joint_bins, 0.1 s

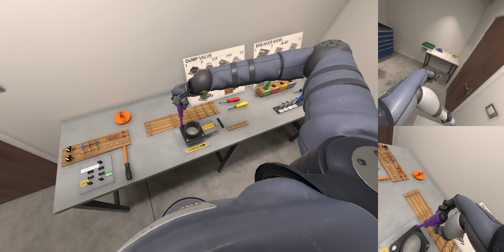R joints 86 51 -106 114 46 -50 59, 528 -157 1115, 2 -1 -100, 92 38 1, 20, tips 14 27 124, 24 65 126, 6 59 125, -10 43 56, -22 42 51. L joints -1 139 22 138 -97 102 14, 396 403 1464, 74 40 -54, 48 -88 0, 96, tips 15 12 123, 21 -106 124, 4 -106 125, -13 -107 122, -28 -104 102. Torso joints 917. Base. Head -22 57. Camera 112 -27 1614, 50 -20 -84, -38 -92 0

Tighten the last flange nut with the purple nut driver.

126 117 131 129 123 94 168 13 128 128 128 128 128 128 128 128 128 128 128 128 128 128 128 128 128 128 128 128 128 128 255 128 128 128 128 128 128 128 128 128 128 128 128 128 128 128 128 128 128 128 128 128
